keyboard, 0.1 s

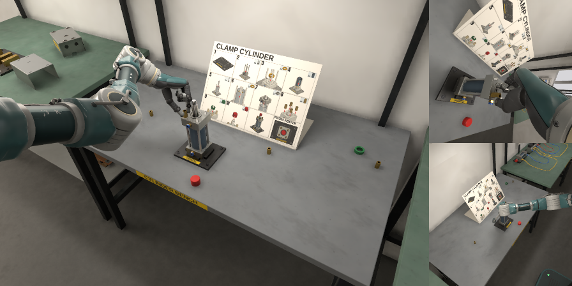R -127 577 790, 32 86 -40, 78 -1 62, 2, tips 15 34 124, 16 57 125, 7 45 63, -10 43 56, -22 42 51. Base. Camera 771, -4 67 74, 100 6 0

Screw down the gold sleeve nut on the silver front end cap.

> q3 x2 thumb -1 -3 1 index -1 3 2
